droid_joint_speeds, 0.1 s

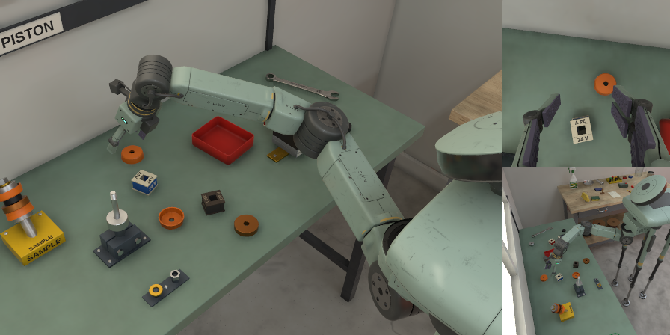R joints 27 103 -76 72 -98 86 39, 915 126 117, 45 6 -89, 14 -99 0, 76. Torso joints 598. Base. Camera 28 649 978, 50 -53 -69, -70 -71 4

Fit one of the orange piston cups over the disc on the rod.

[-0.08, -0.17, -0.12, -0.49, -0.07, -0.20, -0.35, 0.37, -0.001, 0.000, 0.000, 0.00]
